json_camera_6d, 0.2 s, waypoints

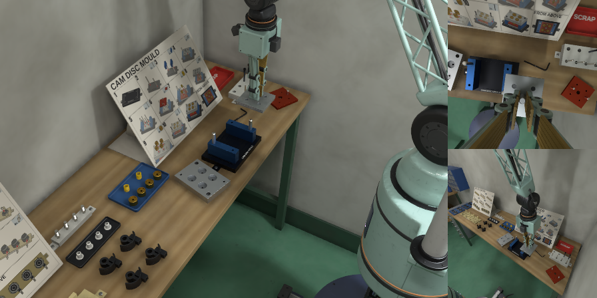R 103 -183 1590, -1 72 69, 50 -60 63, 13. Camera 1122, 1 -73 -68
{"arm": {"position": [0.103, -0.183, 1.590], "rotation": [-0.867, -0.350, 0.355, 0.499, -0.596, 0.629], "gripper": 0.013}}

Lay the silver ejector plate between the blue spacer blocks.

{"arm": {"position": [0.066, -0.167, 1.549], "rotation": [-0.867, -0.349, 0.355, 0.498, -0.585, 0.640], "gripper": 0.007}}
